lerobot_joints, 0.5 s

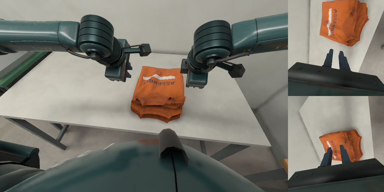R joints 117 28 -110 120 -105 79 5, 455 -97 1097, 52 -11 -85, -85 1 -52, 25. L joints 99 47 -90 131 -115 83 -5, 440 131 1106, 56 -7 -82, -83 -1 -56, 19. Torso joints 460. Base. Head 10 50. Camera 105 14 1384, 63 11 -77, 17 -98 0
{"right_j1.pos": 116.8, "right_j2.pos": 28.4, "right_j3.pos": -110.4, "right_j4.pos": 120.4, "right_j5.pos": -104.7, "right_j6.pos": 79.2, "right_j7.pos": 5.5, "right_grip.pos": 23, "left_j1.pos": 98.7, "left_j2.pos": 47.1, "left_j3.pos": -89.9, "left_j4.pos": 131.2, "left_j5.pos": -114.9, "left_j6.pos": 83.4, "left_j7.pos": -5.0, "left_grip.pos": 18, "t1.pos": 460.3, "forward.pos": 0.0, "left.pos": 0.0, "turn_left.pos": 0.0, "pan.pos": 10.1, "tilt.pos": 50.0}

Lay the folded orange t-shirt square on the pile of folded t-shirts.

{"right_j1.pos": 103.8, "right_j2.pos": 26.1, "right_j3.pos": -109.5, "right_j4.pos": 102.1, "right_j5.pos": -96.2, "right_j6.pos": 69.3, "right_j7.pos": -11.2, "right_grip.pos": 28, "left_j1.pos": 98.7, "left_j2.pos": 47.1, "left_j3.pos": -89.9, "left_j4.pos": 131.2, "left_j5.pos": -114.9, "left_j6.pos": 83.4, "left_j7.pos": -5.1, "left_grip.pos": 18, "t1.pos": 460.4, "forward.pos": 0.0, "left.pos": -0.1, "turn_left.pos": 0.0, "pan.pos": 10.1, "tilt.pos": 50.0}
